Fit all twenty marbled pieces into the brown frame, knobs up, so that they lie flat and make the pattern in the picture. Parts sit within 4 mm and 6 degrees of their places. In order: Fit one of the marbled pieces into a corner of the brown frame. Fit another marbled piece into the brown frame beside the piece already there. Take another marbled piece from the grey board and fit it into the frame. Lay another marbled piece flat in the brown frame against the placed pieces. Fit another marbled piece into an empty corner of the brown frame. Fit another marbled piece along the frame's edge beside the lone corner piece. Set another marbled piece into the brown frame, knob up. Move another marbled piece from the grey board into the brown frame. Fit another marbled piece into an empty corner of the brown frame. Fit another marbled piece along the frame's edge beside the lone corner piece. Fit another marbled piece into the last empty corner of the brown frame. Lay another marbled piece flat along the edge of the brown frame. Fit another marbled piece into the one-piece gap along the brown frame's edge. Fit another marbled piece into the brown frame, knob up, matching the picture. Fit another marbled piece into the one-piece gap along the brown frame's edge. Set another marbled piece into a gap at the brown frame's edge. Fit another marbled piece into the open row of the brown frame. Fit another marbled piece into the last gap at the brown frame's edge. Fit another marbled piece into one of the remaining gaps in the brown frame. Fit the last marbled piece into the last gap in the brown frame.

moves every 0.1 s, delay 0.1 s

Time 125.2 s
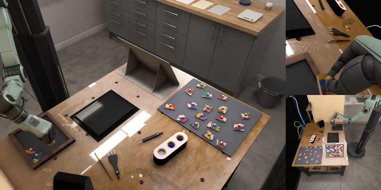C544 R382737411501600500598499478000t520542649i521569651m508553587r487548577e324700492

R493525497
R500514500
R501504501
hold
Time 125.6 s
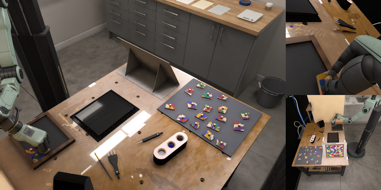C544 R378746409500600500598500480000t520542649i521569651m508553587r487548577e323700492

hold
R500500500500500499500
R500501499500500498500
R500505499
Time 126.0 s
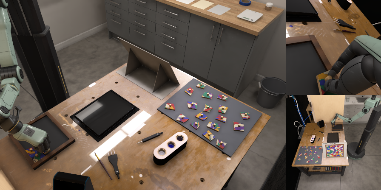C544 R378746409501600500598499480000t520542649i521569651m508553587r487548577e323700492

R500508500
R500507498
R500504496
R499502497
